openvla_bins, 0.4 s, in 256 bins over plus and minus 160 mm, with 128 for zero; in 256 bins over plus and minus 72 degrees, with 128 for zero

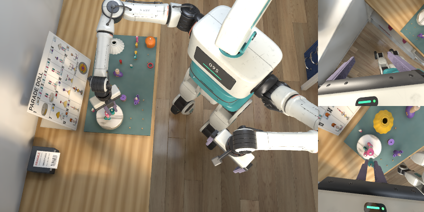R -226 23 1340, 4 42 91, 83 -52 20, 22. L 237 185 1036, -2 33 94, -69 -69 23, 128. Base. Camera 1436, 2 -33 -94

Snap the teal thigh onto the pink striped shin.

111 125 114 128 131 138 1 128 128 128 128 128 128 255 128 128 128
